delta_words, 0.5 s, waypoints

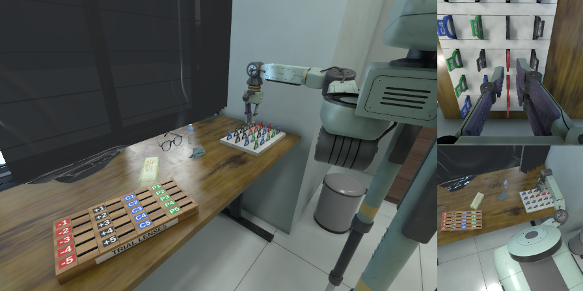R 175 346 1011, 0 100 0, -78 -1 63, 18. Base. Camera 451, 1 44 90, 100 -2 0

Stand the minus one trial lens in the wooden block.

R right 3 down 36 near 1 tipaway 0 B500500500
